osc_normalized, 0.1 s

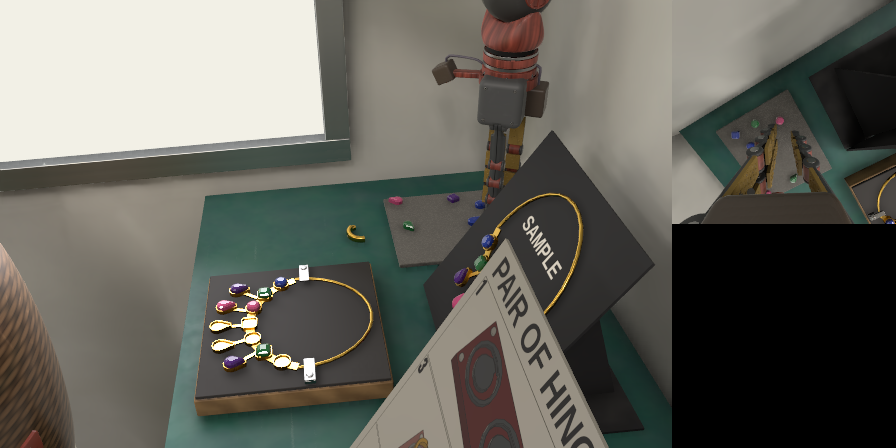R 610 496 71, -1 -1 -100, -12 -99 1, 22. Camera 660 -314 567, -27 79 -55, 96 29 -6

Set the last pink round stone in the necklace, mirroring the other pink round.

[0.022, 0.007, -0.026, 0.001, -0.005, -0.009, 0.67]
